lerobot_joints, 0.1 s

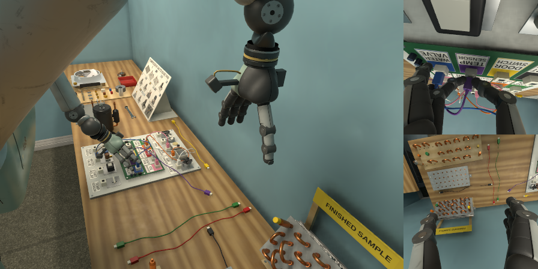R joints 141 20 -127 93 -72 46 65, 538 -149 522, 0 0 -100, 0 100 0, 126, tips 0 -75 145, 23 74 147, 0 74 147, -23 74 147. L joints 51 85 -125 102 24 -14 -1, 375 500 50, 64 -4 -77, -2 100 -7, 8, tips 0 10 141, 23 -78 145, 0 -15 146, -23 -78 145. Torso joints 927. Base. Camera 262 -539 807, 34 78 -53, 92 -38 5
{"right_j1.pos": 140.6, "right_j2.pos": 19.8, "right_j3.pos": -127.4, "right_j4.pos": 93.3, "right_j5.pos": -71.7, "right_j6.pos": 45.6, "right_j7.pos": 65.1, "right_grip.pos": 100, "right_thumb_x.pos": 0.0, "right_thumb_y.pos": -75.3, "right_thumb_z.pos": 145.1, "right_index_x.pos": 23.0, "right_index_y.pos": 73.6, "right_index_z.pos": 146.7, "right_middle_x.pos": 0.0, "right_middle_y.pos": 73.6, "right_middle_z.pos": 146.7, "right_ring_x.pos": -23.0, "right_ring_y.pos": 73.6, "right_ring_z.pos": 146.7, "left_j1.pos": 50.9, "left_j2.pos": 85.2, "left_j3.pos": -124.6, "left_j4.pos": 102.4, "left_j5.pos": 24.0, "left_j6.pos": -13.9, "left_j7.pos": -0.5, "left_grip.pos": 6, "left_thumb_x.pos": 0.0, "left_thumb_y.pos": 10.3, "left_thumb_z.pos": 141.0, "left_index_x.pos": 23.0, "left_index_y.pos": -77.9, "left_index_z.pos": 145.4, "left_middle_x.pos": 0.0, "left_middle_y.pos": -15.0, "left_middle_z.pos": 146.2, "left_ring_x.pos": -23.0, "left_ring_y.pos": -78.4, "left_ring_z.pos": 144.9, "t1.pos": 926.8, "forward.pos": 0.0, "left.pos": 0.0, "turn_left.pos": 0.0}

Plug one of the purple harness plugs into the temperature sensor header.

{"right_j1.pos": 140.5, "right_j2.pos": 19.4, "right_j3.pos": -127.5, "right_j4.pos": 92.8, "right_j5.pos": -71.7, "right_j6.pos": 45.9, "right_j7.pos": 64.9, "right_grip.pos": 100, "right_thumb_x.pos": 0.0, "right_thumb_y.pos": -75.3, "right_thumb_z.pos": 145.1, "right_index_x.pos": 23.0, "right_index_y.pos": 73.6, "right_index_z.pos": 146.8, "right_middle_x.pos": 0.0, "right_middle_y.pos": 73.6, "right_middle_z.pos": 146.8, "right_ring_x.pos": -23.0, "right_ring_y.pos": 73.6, "right_ring_z.pos": 146.8, "left_j1.pos": 50.5, "left_j2.pos": 83.8, "left_j3.pos": -124.8, "left_j4.pos": 101.1, "left_j5.pos": 24.2, "left_j6.pos": -14.1, "left_j7.pos": 0.3, "left_grip.pos": 0, "left_thumb_x.pos": 0.0, "left_thumb_y.pos": -26.3, "left_thumb_z.pos": 113.8, "left_index_x.pos": 23.0, "left_index_y.pos": -77.8, "left_index_z.pos": 145.5, "left_middle_x.pos": 0.0, "left_middle_y.pos": 41.6, "left_middle_z.pos": 91.3, "left_ring_x.pos": -23.0, "left_ring_y.pos": -77.8, "left_ring_z.pos": 145.2, "t1.pos": 926.0, "forward.pos": -0.1, "left.pos": 0.0, "turn_left.pos": 0.0}
